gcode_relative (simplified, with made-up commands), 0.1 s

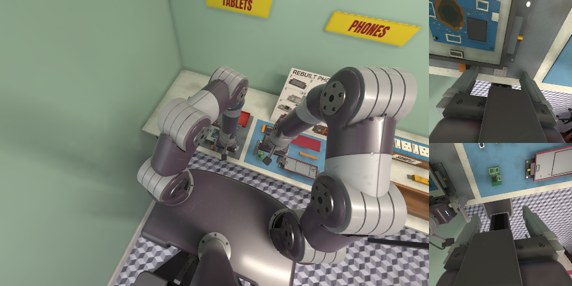R 338 -92 165, 0 0 -100, 0 -100 0, 94. L 354 96 16, 0 0 -100, -1 -100 0, 94. Camera 1 23 842, 41 16 -90, 36 -93 0

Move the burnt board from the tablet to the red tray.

T2 G91 G1 X0.3 Y0.0 Z11.3
